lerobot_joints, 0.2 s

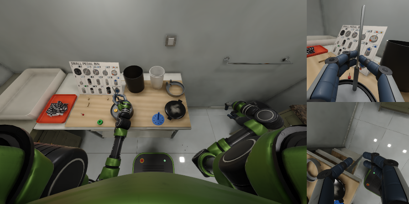R joints 55 4 130 50 -100 118, 404 -498 1037, 31 -15 -94, -87 -45 -22, 24, tips 0 -21 145, 12 20 146, -12 20 146. L joints -7 -20 115 -49 -6 139, 547 273 1018, 79 61 0, 61 -79 0, 0, tips 0 9 145, 12 -8 146, -12 -8 146. Torso joints 652. Base. Head 0 58. Camera 101 -1 1643, 53 0 -85, 0 -100 0
{"right_j1.pos": 55.3, "right_j2.pos": 3.6, "right_j3.pos": 130.1, "right_j4.pos": 50.2, "right_j5.pos": -99.9, "right_j6.pos": 117.9, "right_grip.pos": 19, "right_thumb_x.pos": 0.0, "right_thumb_y.pos": -21.0, "right_thumb_z.pos": 145.2, "right_index_x.pos": 11.5, "right_index_y.pos": 20.0, "right_index_z.pos": 146.3, "right_middle_x.pos": -11.5, "right_middle_y.pos": 20.1, "right_middle_z.pos": 146.2, "left_j1.pos": -6.6, "left_j2.pos": -20.5, "left_j3.pos": 114.7, "left_j4.pos": -49.2, "left_j5.pos": -6.0, "left_j6.pos": 139.1, "left_grip.pos": 0, "left_thumb_x.pos": 0.0, "left_thumb_y.pos": 8.7, "left_thumb_z.pos": 144.8, "left_index_x.pos": 11.5, "left_index_y.pos": -7.8, "left_index_z.pos": 146.0, "left_middle_x.pos": -11.5, "left_middle_y.pos": -8.0, "left_middle_z.pos": 146.0, "t1.pos": 651.9, "forward.pos": 0.0, "left.pos": 0.0, "turn_left.pos": 0.0, "pan.pos": 0.0, "tilt.pos": 58.0}

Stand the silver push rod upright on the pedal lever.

{"right_j1.pos": 55.3, "right_j2.pos": 3.6, "right_j3.pos": 130.1, "right_j4.pos": 50.2, "right_j5.pos": -99.9, "right_j6.pos": 117.9, "right_grip.pos": 20, "right_thumb_x.pos": 0.0, "right_thumb_y.pos": -21.2, "right_thumb_z.pos": 145.0, "right_index_x.pos": 11.5, "right_index_y.pos": 20.4, "right_index_z.pos": 146.2, "right_middle_x.pos": -11.5, "right_middle_y.pos": 19.9, "right_middle_z.pos": 146.2, "left_j1.pos": -6.6, "left_j2.pos": -20.4, "left_j3.pos": 114.3, "left_j4.pos": -52.1, "left_j5.pos": -5.7, "left_j6.pos": 141.9, "left_grip.pos": 0, "left_thumb_x.pos": 0.0, "left_thumb_y.pos": -8.8, "left_thumb_z.pos": 136.4, "left_index_x.pos": 11.5, "left_index_y.pos": 8.3, "left_index_z.pos": 138.0, "left_middle_x.pos": -11.5, "left_middle_y.pos": 8.1, "left_middle_z.pos": 138.0, "t1.pos": 651.9, "forward.pos": 0.0, "left.pos": 0.0, "turn_left.pos": 0.0, "pan.pos": 0.0, "tilt.pos": 58.0}
